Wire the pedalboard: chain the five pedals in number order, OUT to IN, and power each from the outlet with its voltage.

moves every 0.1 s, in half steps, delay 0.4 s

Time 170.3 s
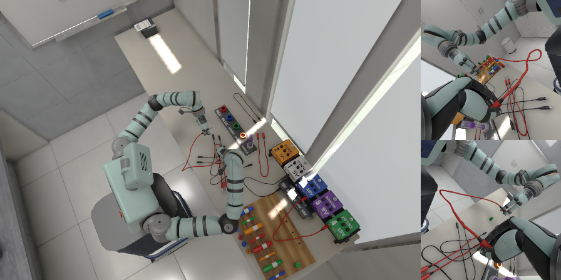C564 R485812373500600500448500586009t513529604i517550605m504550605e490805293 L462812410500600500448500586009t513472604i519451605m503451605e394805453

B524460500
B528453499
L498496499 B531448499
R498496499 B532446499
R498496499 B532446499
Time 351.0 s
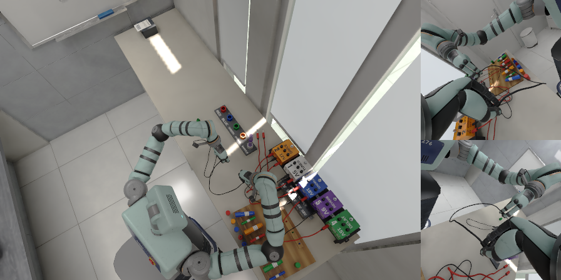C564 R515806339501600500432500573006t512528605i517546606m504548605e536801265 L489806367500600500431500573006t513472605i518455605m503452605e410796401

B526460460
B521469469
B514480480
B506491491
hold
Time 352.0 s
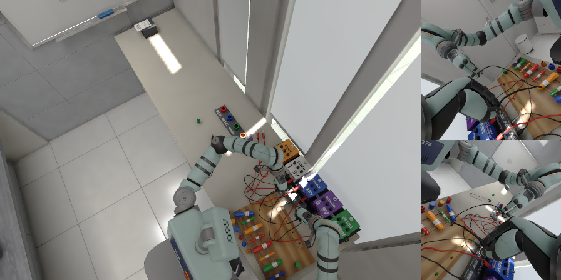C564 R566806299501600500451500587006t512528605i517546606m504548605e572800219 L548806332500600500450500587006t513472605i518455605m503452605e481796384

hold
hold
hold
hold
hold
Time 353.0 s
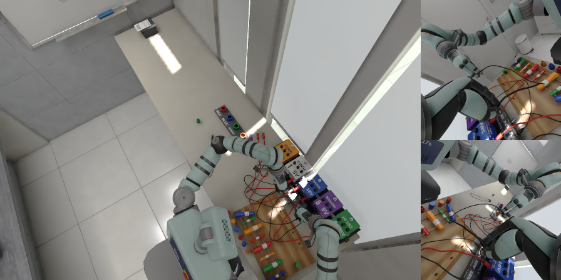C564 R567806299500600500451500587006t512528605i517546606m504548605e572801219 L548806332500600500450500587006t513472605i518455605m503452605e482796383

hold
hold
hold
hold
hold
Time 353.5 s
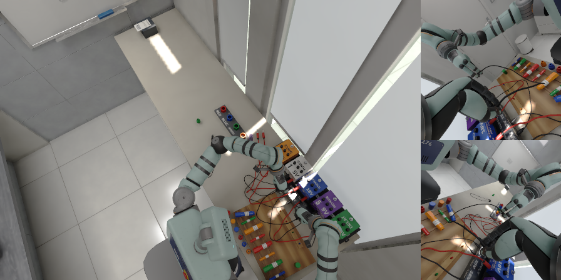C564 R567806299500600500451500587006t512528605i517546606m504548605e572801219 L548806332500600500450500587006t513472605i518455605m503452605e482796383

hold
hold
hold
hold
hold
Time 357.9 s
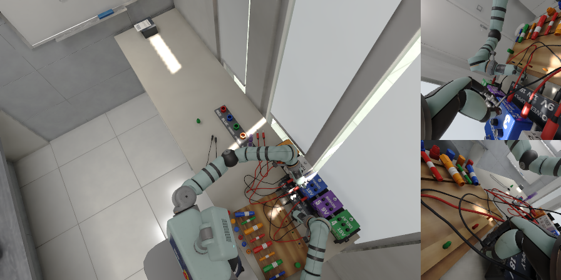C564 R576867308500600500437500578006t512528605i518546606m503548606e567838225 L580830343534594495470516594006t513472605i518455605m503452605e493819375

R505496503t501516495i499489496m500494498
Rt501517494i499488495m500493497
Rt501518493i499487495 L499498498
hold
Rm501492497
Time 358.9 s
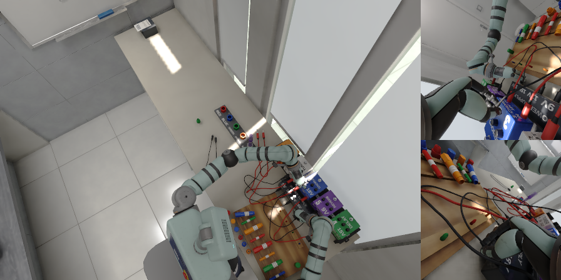C564 R578866309500600500436500577005t513530605i519547606m503548606e567837227 L580830343535594495470516594006t513472605i518455605m503452605e493819375

Rt501511496i499493497m500496497
Rt500503499i500501499m500501499
Rt500497499i500506499m500505499
Rt500496499i500506499m500505499
R498500499500504500500i500505499
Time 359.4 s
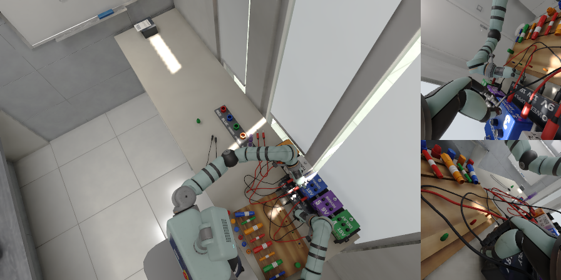C564 R578866309500600500436500577005t513529605i518546606m504548606e567837227 L580830343535594495470516594006t513472605i518455605m503452605e493819375

R495504497500508500500m500502500
R495504497500508500500i500501500
R496502499500506500500t500502500i500498500m500498500
Rt500504500i500497500m500496500
R498498499i500496500
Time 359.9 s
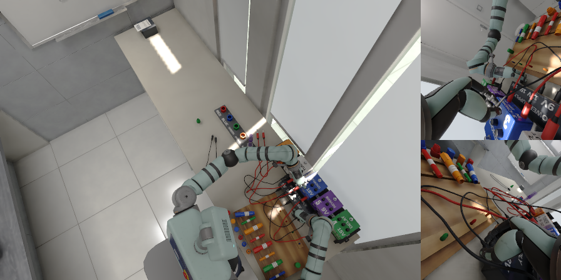C564 R578867309500600500437500578014t513526604i518553605m504553605e567837227 L580830343534594495470516594006t513472605i518455605m503452605e493819375

Rt500503500i500496500m500496500
Rt500503500i500496500m500496500
Rt500498500i500496500m500501500
Ri500496500m500501500
Ri500495500
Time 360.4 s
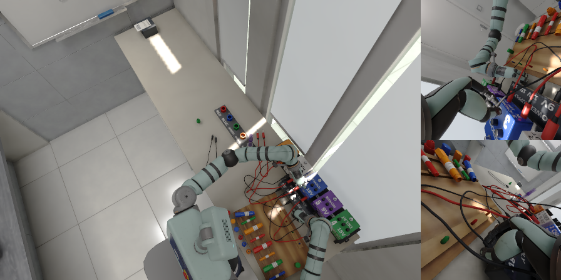C564 R578868309500600500441500581010t513528604i518551605m504550605e567838225 L580830343534594495470516594006t513472605i518455605m503452605e493819375

Ri500495500
Rt500503500i500499500m500499500
Rt500508498i499497498m500497499
Rt500507498
Rt500504499i500500499m500500499
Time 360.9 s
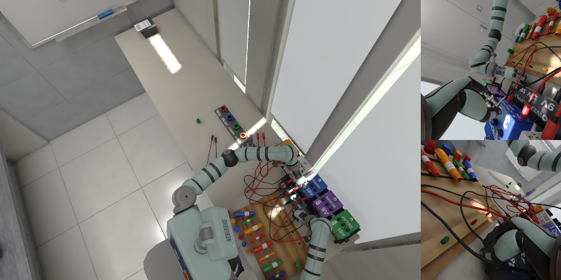C564 R578868309500600500441500581009t513526604i518546606m504550605e567838225 L580830343534594495470516594006t513472605i518455605m503452605e493819375

Rt500499500i500504500m500503500
Rt500497500i500507500m500504500
Ri500507500
R498494499
R498492499
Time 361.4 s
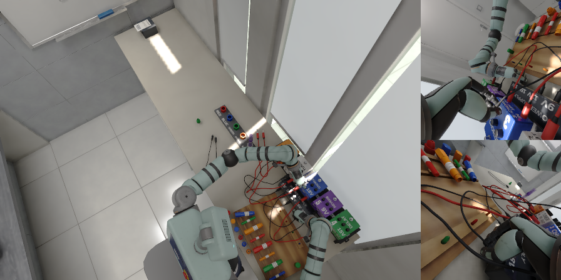C564 R578868308500600500441500581006t513529604i518545605m504549605e567838225 L580830343534594495470516594006t513472605i518455605m503452605e493819375

R498492499
R498492499t500502500i500498500m500498500
Rt500503500i500496500m500496500
Ri500496500
Rt500503500i500496500m500496500
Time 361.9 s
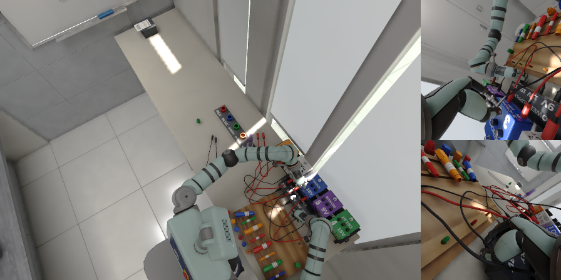C564 R578867308500600500441500581014t513526604i518553605m504553605e567838225 L580830343534594495470516594006t513472605i518455605m503452605e493819375

Rt500498500i500495500m500501500
Ri500495500
Rt500498500
Rt500504500i500498499m500498500
Rt501509498i499497498m500496499
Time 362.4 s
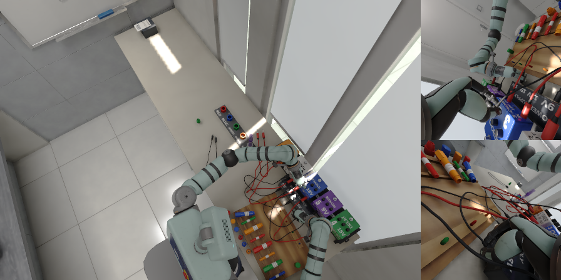C564 R578867308500600500441500581009t513528604i518549605m504550605e567838225 L580830343534594495470516594006t513472605i518455605m503452605e493819375

Rt501507498i499498498m500497499
Rt500506498m500498499
R498496501t501508498i500495498m500497499
R499498502t501514496i500491497m500495498
R499500504t502517494i500489496m500494498
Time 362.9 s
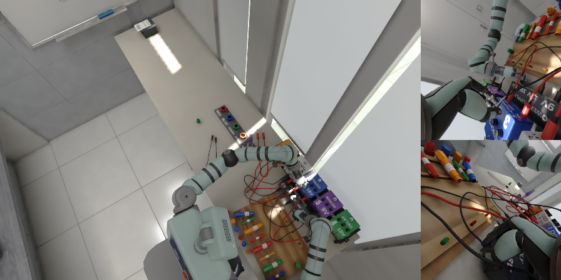C564 R578867308500600500441500581008t513527604i518546605m504549605e567838225 L580830343534594495470516594006t513472605i518455605m503452605e493819375

R503498503t501517494
R505498503t501519492i499487494m500493497
R503498503t501522491i498486494m500492497
Rt501522490i497485493
hold
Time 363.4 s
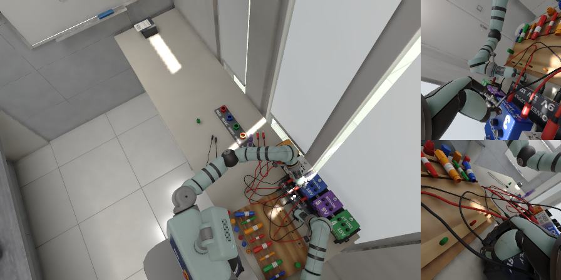C564 R578867309500600500441500580006t514529604i518546605m503548605e567838226 L580830343535594495470516594006t513472605i518455605m503452605e493819375

Rt500522490i498484493m501492496
Rt501523490i500482492m501491496
R506498498t502525488i501480491m501490495
R510498499t502525488i502479490
R512498499m502489495
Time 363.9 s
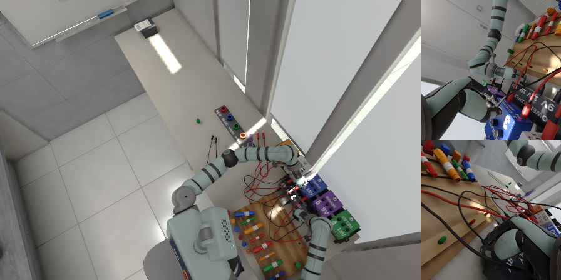C564 R578867309500600500441500580004t515531604i517548605m502548605e567838226 L580830343535594495470516594006t513472605i518455605m503452605e493819375

R513498501
hold
hold
hold
R506498500
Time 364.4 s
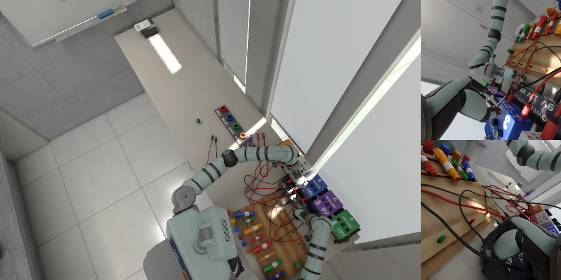C564 R579867309500600500440500580004t515532603i517548606m502549606e567838227 L580830343535594495470516594006t513472605i518455605m503452605e493819375

R508498500t501525487i499478490
R509498502
R509498502
Rt501526487
hold
hold
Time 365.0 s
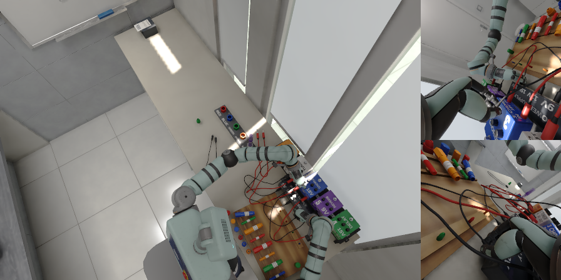C564 R579867310500600500440500580004t515532603i518548606m504549606e567837227 L579830343535594495470516594006t513472605i518455605m503452605e493819375

R503498497t500523489i497480491m500489495
R499498496t498512495i498490495m500495497
R499498496t497498500i499501498m499502498
Rt497493501i499505499m499504499
R497496497t497492501i499505499m499504499
R495492497t498493501i499504500
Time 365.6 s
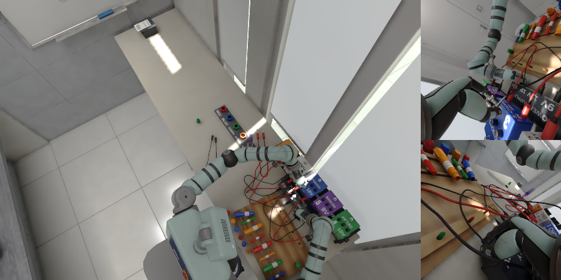C564 R580867310500600500440500580004t516532603i519548606m505549606e567837227 L580830343535594495470516594006t513472605i518455605m503452605e493819374

R493480496t499498500m500501500
R491468496i500500501
R490450501500502500500t500501500i500499500 L495500489501498504500
R491432505502502499500m500499500 L492506479503496510500
R501408502510498497500e510466508 L492514471503494518500
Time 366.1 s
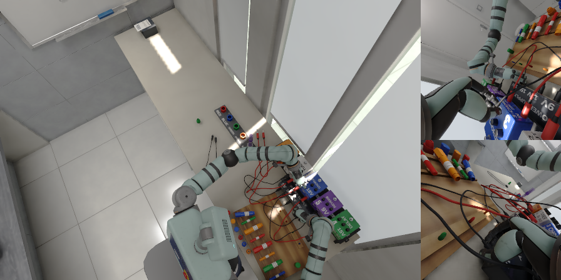C564 R579867309500600500441500580018t513524604i518554605m503554605e567837226 L580830343534594495470516594006t513472605i518455605m503452605e493819375

R515392496517496495500e509462504 L491522467504492522500
R539398491527492493500 L492524469503492526500
R562412493532488489500 L492526471502492529500
R584434504534488487500 L493532475501494527500
R593456514530488488500 L492534479502494522500
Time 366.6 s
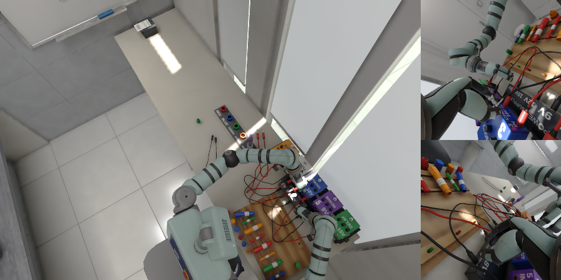C564 R579848309502600505440497580016t513525604i518554605m504554605e570830226 L579833339525597498465511593006t513472605i518455605m503452605e494818374

R575476517522490490500 L495540489502496514500
R549490513512494492500 L498540499500498506500
R523496508 L499530502
L498516501
L498506499
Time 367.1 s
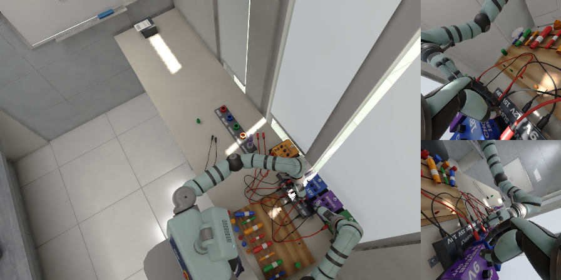C564 R599830311508594533431481570016t513525604i518554605m504554605e571822231 L577843332502600500457500591006t513472605i518455605m503452605e499817368

hold
hold
L501498504500508500500t501485495
L504498507500512500500i499509496
R498498499502500499500 L504498507502508499500t501484494i499510496m501505498
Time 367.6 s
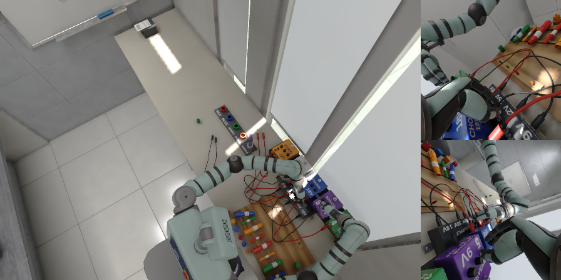C564 R604829313510593536430481568016t513525604i518554605m504554605e571819236 L577849332500600500457500590006t513472605i518455605m503452605e499820367

L506498507
L506496507
L504494505
L504496505
L504496507
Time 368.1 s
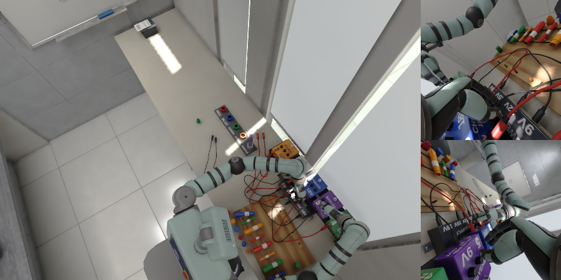C564 R605830313510592537430480568016t513525604i518554605m504554605e571819235 L578850334500600501463500593005t513471604i518455605m504452605e501819365

hold
hold
hold
hold
L502500501t500482493i498512495m500506497
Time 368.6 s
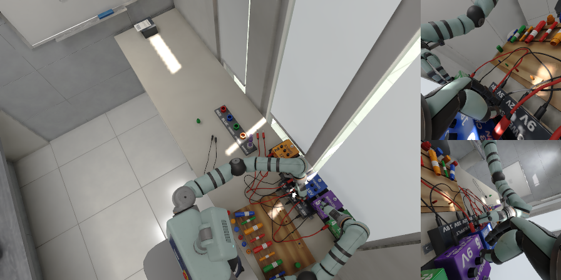C564 R604829313510592537430480568016t513525604i518554605m504554605e570819236 L580849335500600501463500593005t515471604i518454605m504452605e502818363

L505502503t501477490i498516493m500508496
L508502506i498517492
L507500509t499477490
L505500509i498518491
hold
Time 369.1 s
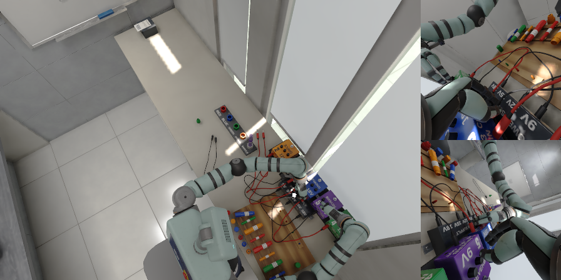C564 R604829313510592537430480568016t513525604i518554605m504554605e570819236 L580849335500600501463500593005t515470604i518453606m504452605e502818362

Lt497478490
hold
Lt497476488i496519490m500508496
L504496507t497474487i495520490
L505496509i496521489m500509496
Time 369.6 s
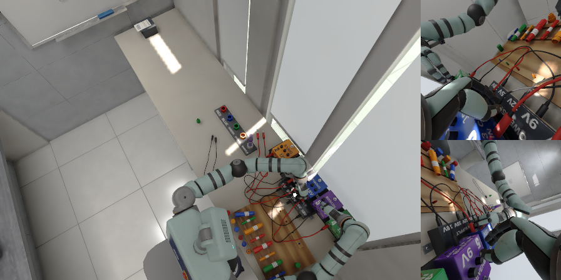C564 R604829313510592537430480568016t513525604i518554605m504554605e570819236 L581850335500600500463500593004t517469604i521453606m504453605e503818361

L505498511i497523489
L506498513
Lt499475487i497521489
R499498502
hold
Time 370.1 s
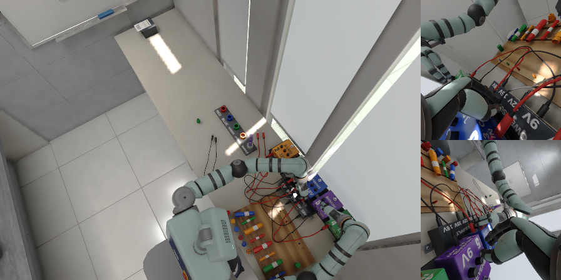C564 R604829313510592537430480568016t513525604i518554605m504554605e570819236 L581849335500600500463500593003t518468604i519452606m504453605e504817360

hold
Rt500499500i500501500m500501500 L497498503t499481491i498517493m500508496
L494498502t500493498i499506498m500503499
L494498502t501500500i501499500m500499500
Lt502501500i502499500m500499500
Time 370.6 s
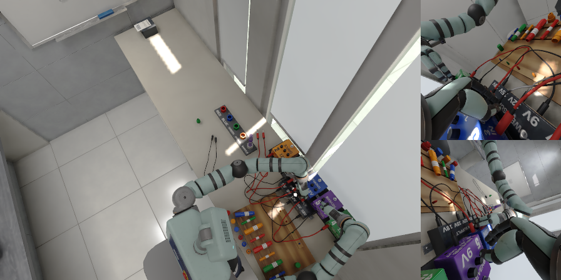C564 R604829313510592537430480568016t513525604i518554605m504554605e570819236 L582849336500600501463500593003t517467603i518452606m504452606e504817360

L496496501t501501500i501498500m500498500
R493496498498500501500 L494492500t500502500i501498500m500498500
R476494496494496502500 L491482498t500503500i501497500m500496500
R455492496488492503500 L486468495
R436494501484486502500 L478450496498494501500t499502500
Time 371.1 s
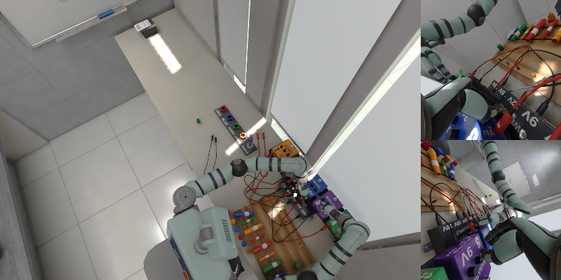C564 R605830313510592537430480568018t512524604i518555605m503554605e571819236 L581849336500600501463500593007t517470604i518449606m504450606e503817361

R422500511482480503500 L467440501498486501500t498503500i499498499m500498499
R415504521482476503500 L442444516500476500500t497503500
R415508530484472502500 L416458535500466500500m499499500e423494590
R414508536486472502500 L400470552498464501500t498502500e403496593
R416510540485474500500 L394480558498464501500e394496583
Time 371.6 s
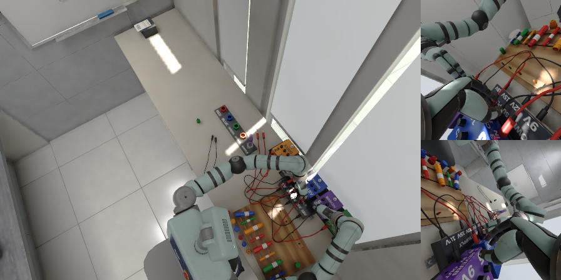C564 R594829313506596529425485564018t512524604i518555605m503555605e571819234 L578841335500600500459500591014t516473604i519446606m504446606e501815364

R419512539485474500500 L394488558499464502500t499501501
R421514538487474499500 L393496556499466502500
R422516542487474499500 L393500554499466502500
R423516544489474499500 L395502554499468502500
R427516545491476498500 L398508551499470502500
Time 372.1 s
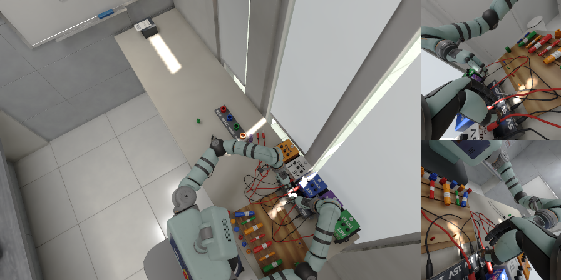C564 R571833321500599514411493545018t512524604i518555605m503555605e569818243 L554833347501600501433500574018t513476604i518445605m503445605e479813387

R436516540491478498500 L406510544501472502500
R451512532493484498500 L427510535501480502500
R467508522498488499500 L451508524501486502500
R486504508 L476504511
hold
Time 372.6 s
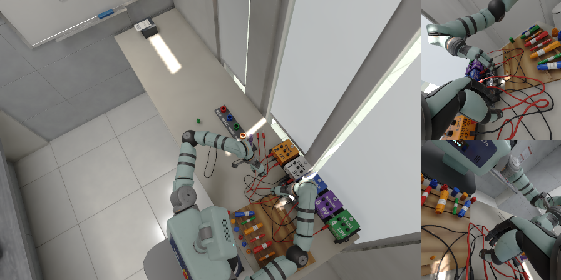C564 R551838333499600503403499523018t512524604i518555605m503555605e562816260 L526834361501600500414501550019t513476605i518445605m503445605e443809399

R501496496
hold
hold
hold
hold
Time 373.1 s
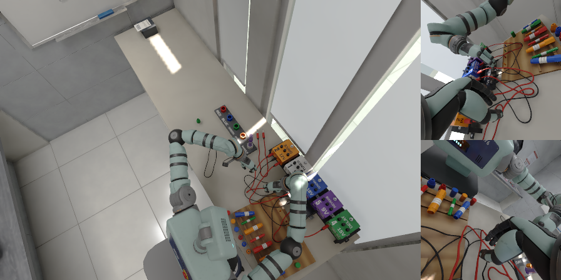C564 R545840338500600501401500516018t512524604i518555605m503555605e556815268 L517836366500600501410500543019t513476605i518445605m503445605e428803398

R500496494
hold
hold
hold
B500502501
